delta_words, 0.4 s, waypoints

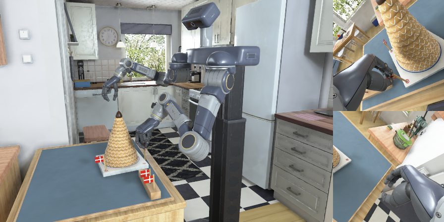R -337 257 1456, -1 100 0, -85 -1 -52, 23, tips 15 28 124, 24 66 125, 6 65 125, -10 40 66, -22 39 60. L -107 417 1087, 0 100 -1, 91 0 41, 0, tips 15 -41 124, 24 -50 125, 7 -53 124, -10 -43 56, -22 -42 51. Base. Camera 547, 0 22 97, 100 1 0

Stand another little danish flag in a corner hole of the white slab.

R right 0 cw 1 close 1t500500500m500500500r500500499l500500500 L left 4 down 16 near 3 cw 1t502483493i497510495m499506497r500500500l501501500 B500500500
